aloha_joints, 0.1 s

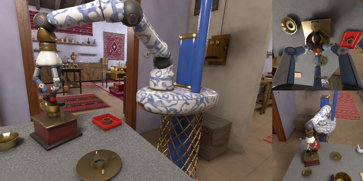R joints -25 54 -54 71 44 76 166, 625 -31 1006, -1 1 -100, -97 24 1, 35, tips 0 -25 146, 22 12 147, -23 13 147. Torso joints 573. Base. Camera 641 644 1140, -52 -83 -22, -85 53 4
[-0.431, 0.950, -0.948, 1.232, 0.760, 1.327, 2.895, 0.25, 0.000, -0.025, 0.146, 0.022, 0.012, 0.147, -0.023, 0.013, 0.147, 0.573, 0.000, 0.000, 0.000]

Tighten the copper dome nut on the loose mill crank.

[-0.398, 0.908, -0.863, 1.231, 0.682, 1.298, 2.490, 0.25, 0.000, -0.026, 0.146, 0.021, 0.013, 0.147, -0.023, 0.014, 0.147, 0.573, 0.000, 0.000, 0.000]
